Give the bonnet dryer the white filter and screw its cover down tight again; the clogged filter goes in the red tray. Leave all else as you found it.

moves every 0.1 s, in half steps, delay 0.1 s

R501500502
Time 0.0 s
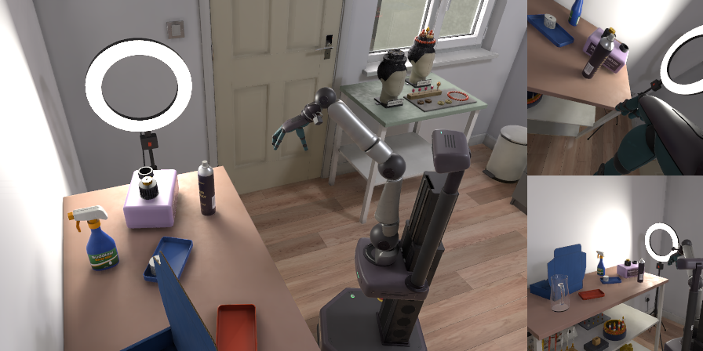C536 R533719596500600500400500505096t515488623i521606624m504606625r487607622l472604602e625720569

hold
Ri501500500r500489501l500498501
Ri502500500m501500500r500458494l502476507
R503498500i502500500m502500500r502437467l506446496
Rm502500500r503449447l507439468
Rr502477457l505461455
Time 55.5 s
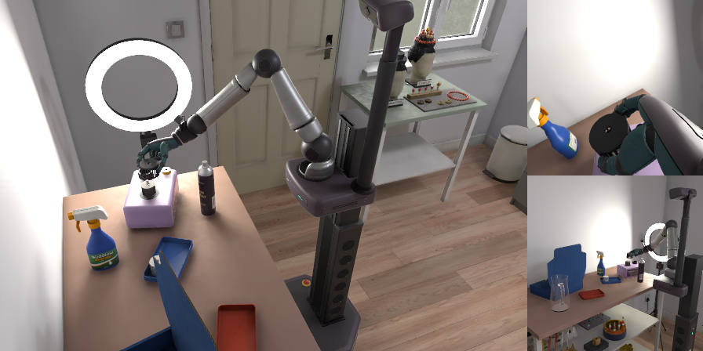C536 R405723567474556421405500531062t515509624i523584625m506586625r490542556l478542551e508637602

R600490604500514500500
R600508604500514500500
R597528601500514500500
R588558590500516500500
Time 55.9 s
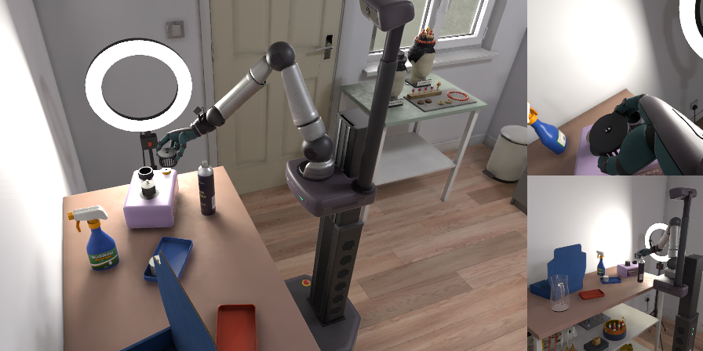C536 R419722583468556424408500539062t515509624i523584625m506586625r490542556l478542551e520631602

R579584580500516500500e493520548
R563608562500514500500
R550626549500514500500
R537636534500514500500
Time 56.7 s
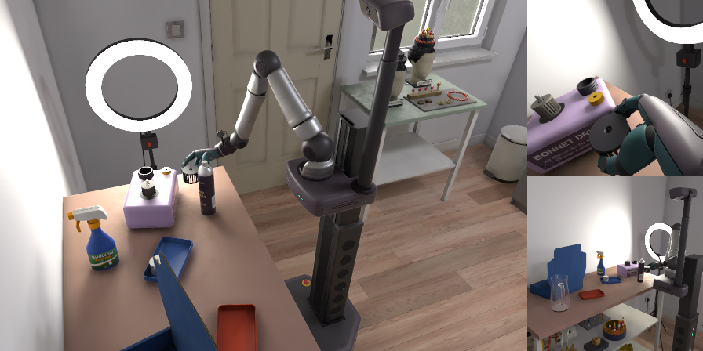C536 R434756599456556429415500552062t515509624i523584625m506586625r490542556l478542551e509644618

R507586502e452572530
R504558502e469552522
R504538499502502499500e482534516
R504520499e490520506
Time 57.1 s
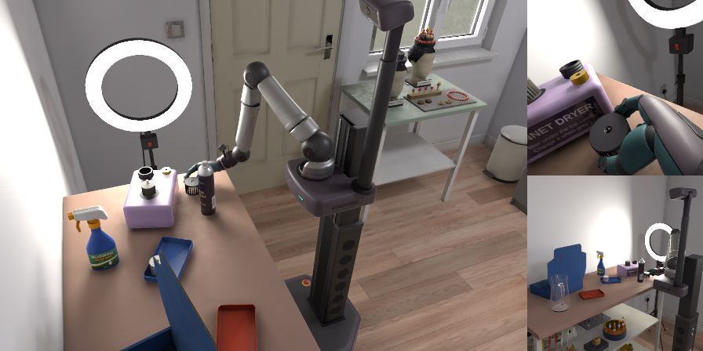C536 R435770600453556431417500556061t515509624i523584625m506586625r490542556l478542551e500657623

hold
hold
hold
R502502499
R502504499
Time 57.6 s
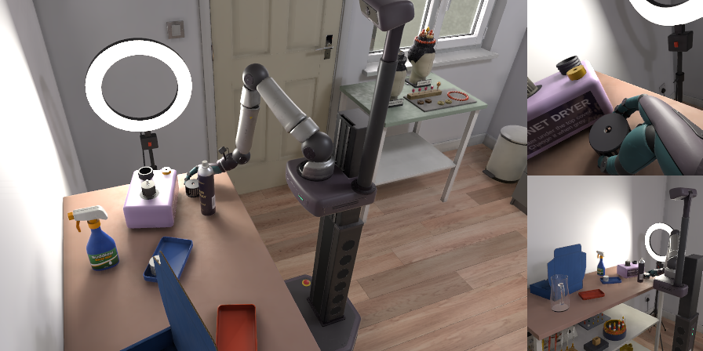C536 R435772600453556432417500556062t515509624i523584625m506585625r490542556l478542551e498659624

hold
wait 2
R503498500t500511500i500494500m500495500
R503496500t499500500i499500500m499500500
R504494502t500498500i500502500m500502500
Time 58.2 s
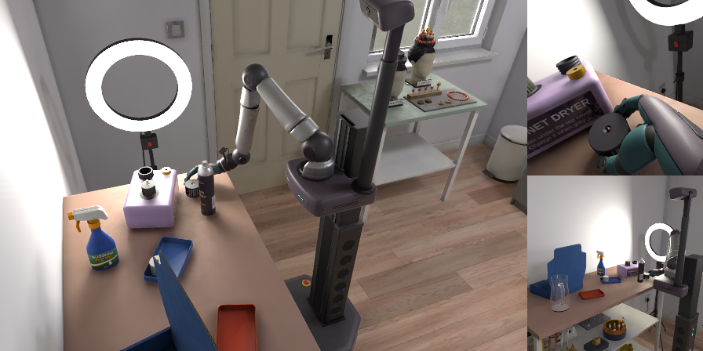C536 R435772600453556432417500556062t516508624i524585625m507586625r490542556l478542551e498660624

R505490503t500496500i500504500m500504500
R508476509t500490500i500510500m500511500r500499502l500499501
R512460514t500489500i500511500m500511500r501497503l501498505
R516444518t499493500m500507500r500499506l500499503
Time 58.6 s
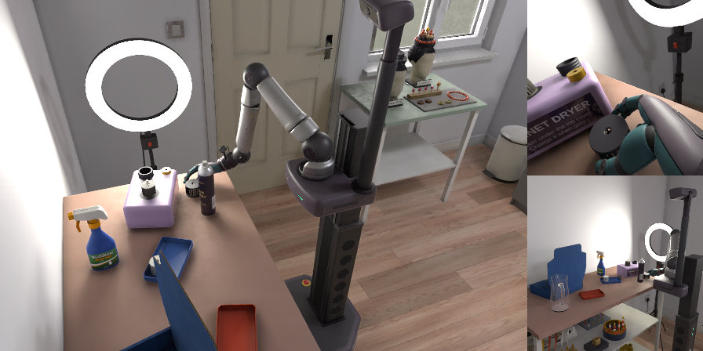C536 R436770601453556432417500556078t516500625i524592625m506593626r490541557l478542551e499658624

R517432520500498500500i500503500r500499504l501498505
R506416513500494500500r500500503l500500503
R493404501500490500500t500501500r500500502
R469394479500486500500r500500502l500500502
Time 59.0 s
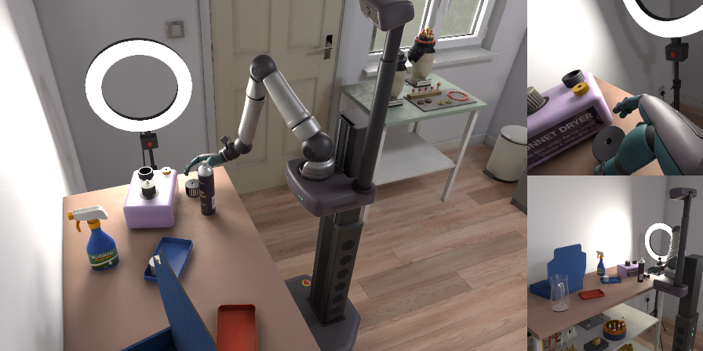C536 R437760603454556431417500555087t515496625i524598625m506598625r490540562l478540557e505650622

R449394459500484500500r500500502e546438453
R431398444500482500500r500500502
R419406433501482502500r500500502l501500501
R413414427503482500500r500500502
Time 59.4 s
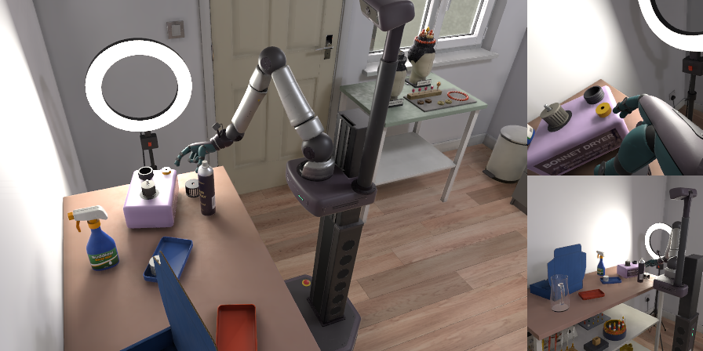C536 R429744597461556427412500548086t515496625i524598625m506598625r490540565l478540558e513640615

R410422422503484500500
R408428418502484499500l500499501
R410436416500484500500
R419454424500484500500
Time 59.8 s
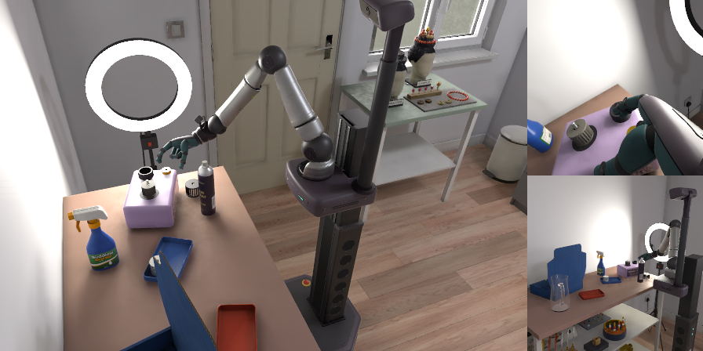C536 R415732585468557425408500539086t515496625i524598625m506598625r490540566l479539560e513636608

R433474434501486502500
R454500447500490500500
R472516458
R488520474
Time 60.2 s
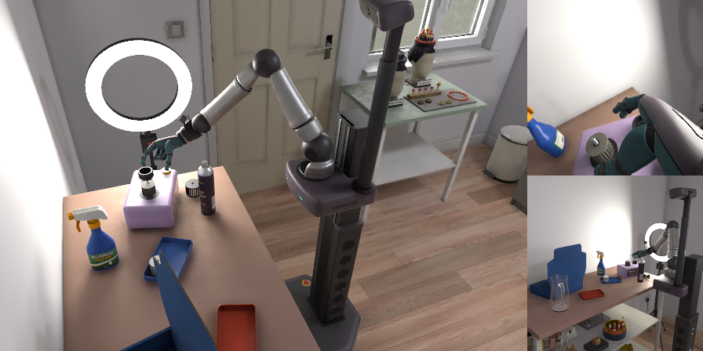C536 R405728575474558423405500532086t515496625i524598625m506598625r490540566l478539560e508638605

hold
hold
hold
hold
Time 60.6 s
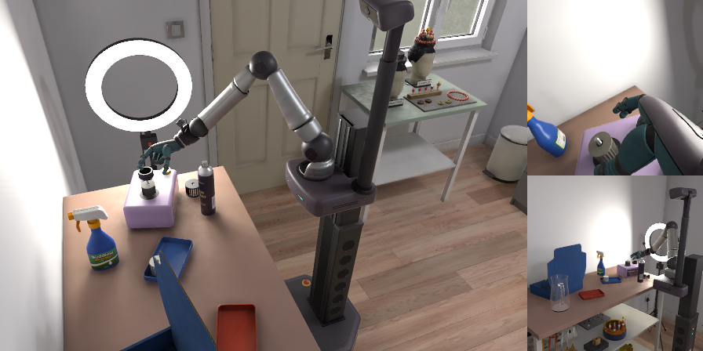C536 R404731572474557422405500532086t515496625i524598625m506598625r490540566l478539560e506640605

hold
R501508492t500505500i500494500m500494500
R498520483501500502500t500504500i500498500m500499500
R494536471t500506501i500497501m500497500r500500499l500500499
R492546462t500503500i500496500m500496500r500501500
R490550461t500503500i500493500
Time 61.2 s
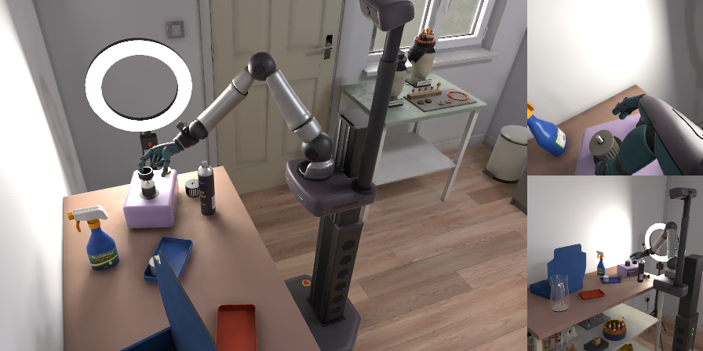C536 R403733570474557422405500532079t515501625i524595626m506595625r490540566l478539560e504642605

R490550461i500493499m500495500l501500500
R492540470t500502500i500497500m500495500
R495530475t500503500i500498500e477522498
R498518486m500497500r500499500e486514502
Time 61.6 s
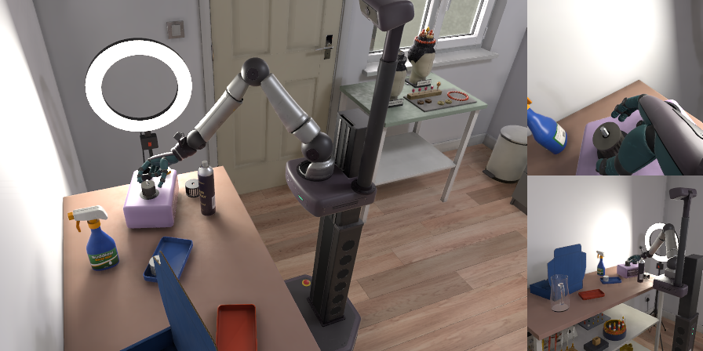C536 R401741564474558423405500532069t515504625i524587625m506589625r490541566l479539559e498646603

Rt500502500
Rt500503500i500498500m500497500
Rt500511500i500494500m500493499r500500497l500501498
Rt500502500i500499500m500498500r500501500l500501500
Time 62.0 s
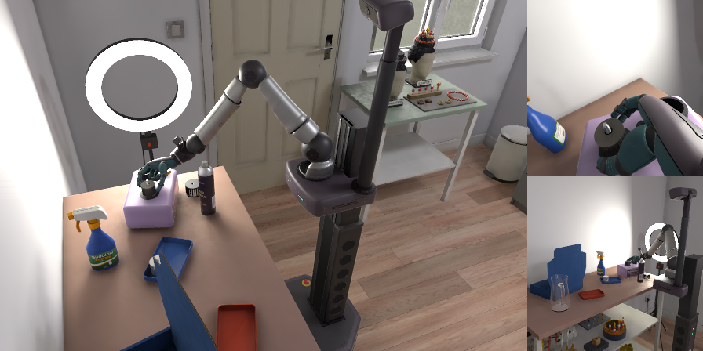C536 R401743563474558423405500532064t515507625i524586626m506585625r490540566l479539559e496648603

Rt500498500i500502500m500503500r500500501l500500501
Rt499502500i500495500m500495501
R503498500500498500500t500503500i500496500m500495500
Ri500495500
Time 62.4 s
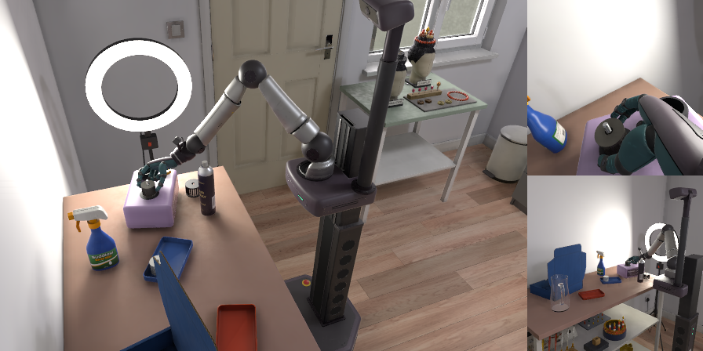C536 R401743562474558423405500532058t515510625i524584626m506583626r490540566l479539560e496648603

R501498502500496500500t500503500i500495500
R501498502500496500500t500504500i500495500
R501498502500496500500i500500499
R503498500500496500500t500501500i500499500
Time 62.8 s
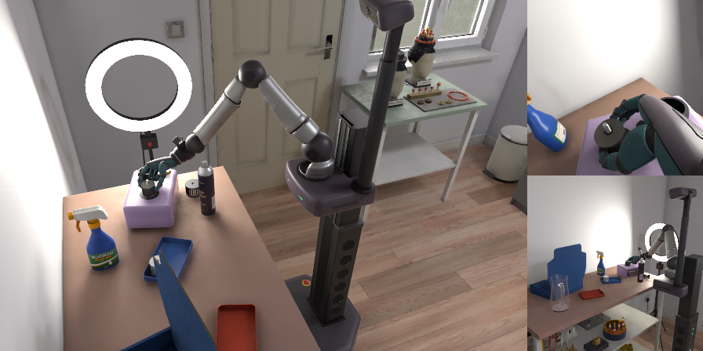C536 R401743563475558422405500530049t515515625i524578626m506579625r490540567l479539560e496648604

R503498500500496500500t500509498i499494499m500495499r500500498l500500499
R501496502500496500500t501517497i499489499m500491498r500500497l500500497
R503488500500496500500t501521495i499487498m500489497l501500497
R503474500r500500497
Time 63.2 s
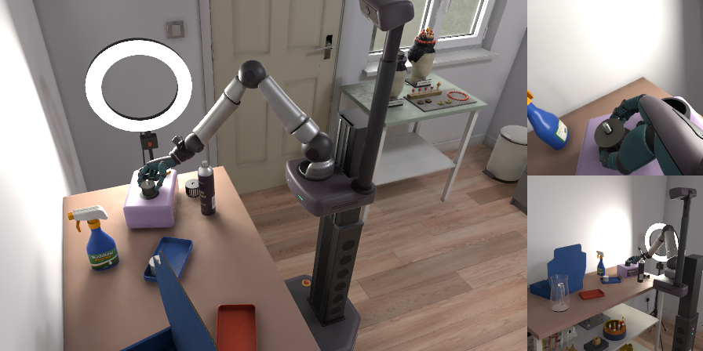C536 R401743562477558422404500528046t515516624i524577625m506578625r490540565l479539558e496649605

R503456500t502522496i499487498m500489498r500500497l501501497
R503442500r500500497
R503432500r500500497l500500498
R503426500m500489497r500500497l500500498
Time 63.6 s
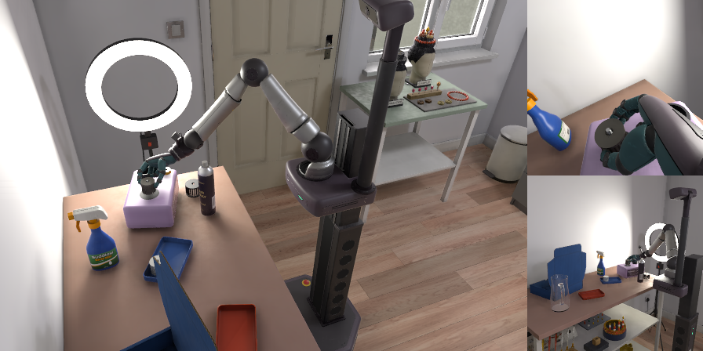C536 R401739563478558422404500527045t514517624i524576625m506577625r490540561l479540555e498646604

R503430500
R503438500
R503458500t504523495r500501498l500501498
R503476500
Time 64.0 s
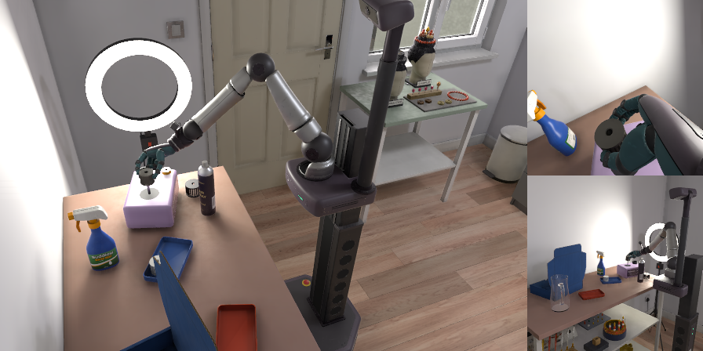C536 R401728563478558422404500527045t514516624i524576625m507577625r490540559l479540553e504641603

hold
Rt502523495m499490497r499501499l500501499
hold
hold
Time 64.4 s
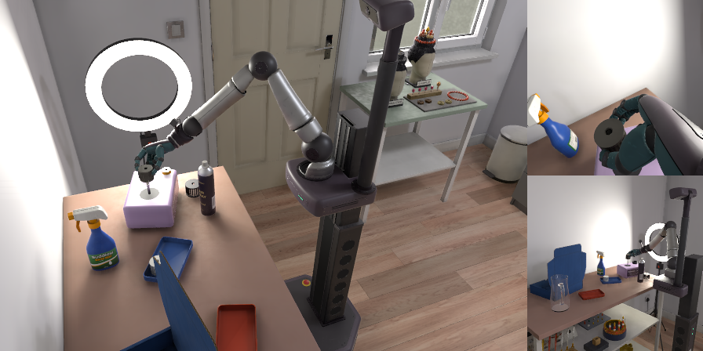C536 R401725563478558422404500527045t516516624i524576625m506576625r490541557l478541551e505639602

R509482489498494501500r500502499
R518466474498486501500
R538458443500474500500
R558464411500466500500
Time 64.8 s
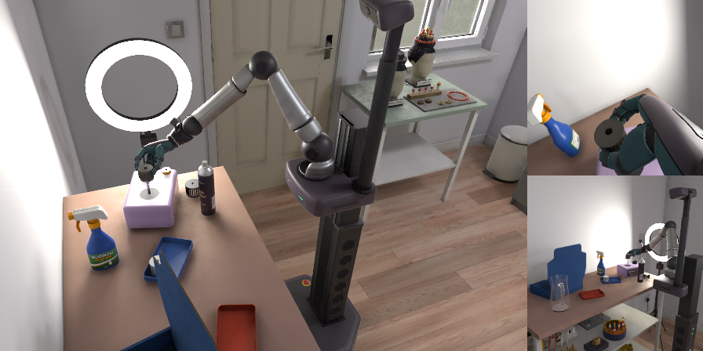C536 R401724561479557421403500525045t516516624i524576625m506576625r490543556l478542551e506639602

R576480382500458500500
R586492363500454500500
R591504357500454500500
R595512353500452500500
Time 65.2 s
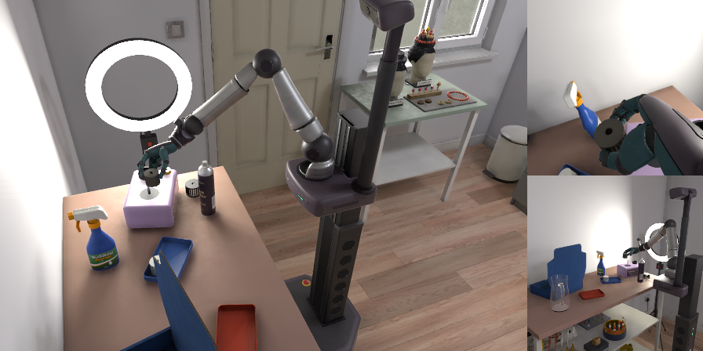C536 R411720546495557418400500505045t516516624i524576625m506576625r490543556l478542551e508636598

R595518353500454500500
R595522353500454500500
R595526353500454500500t501522496
R595528353500454500500
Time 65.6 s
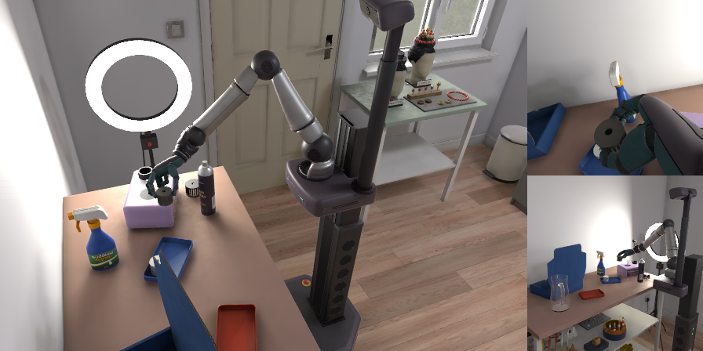C536 R426722523516558420402500481045t516516624i524576625m506576625r490543556l478542551e507636593

R595530353500454500500
R592532353500454500500
R592534353500454500500
R592538353500456500500
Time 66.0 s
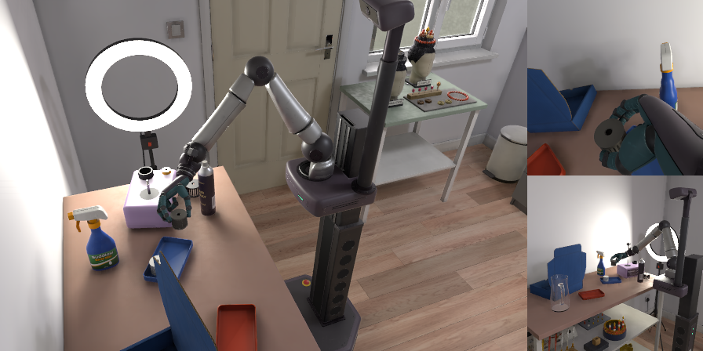C536 R441727500535558426410500457045t516516625i524576625m506576625r490543556l478542551e501639587

R592540353500456500500
R594544354500456500500
R592548355500454500500
R592554355500454500500
